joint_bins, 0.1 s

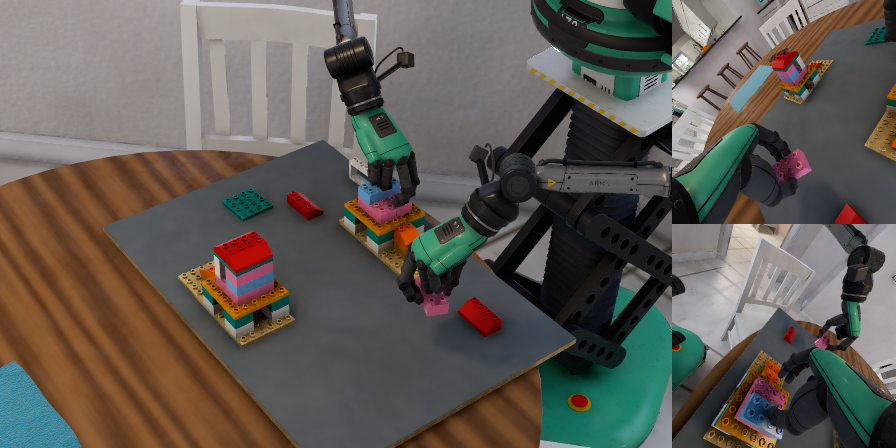R joints 89 40 -93 97 105 -52 -41, 469 -24 116, 1 -1 -100, 0 100 -1, 42, tips 15 18 124, 24 75 125, 6 76 125, -9 40 66, -21 39 60. L joints 72 57 -75 101 60 -52 26, 565 198 106, 0 0 -100, -93 38 0, 27, tips 15 -26 124, 24 -68 125, 6 -68 125, -10 -43 56, -22 -42 51. Torso joints 236. Base. Camera 1376 1079 1162, -46 -64 -62, -81 58 1

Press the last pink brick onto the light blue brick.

128 128 128 129 128 128 129 86 129 133 127 128 126 128 128 126 127 128 128 126 128 128 126 129 127 128 129 131 128 122 32 128 128 128 128 128 128 128 128 128 128 128 128 128 128 128 128 128 128 128
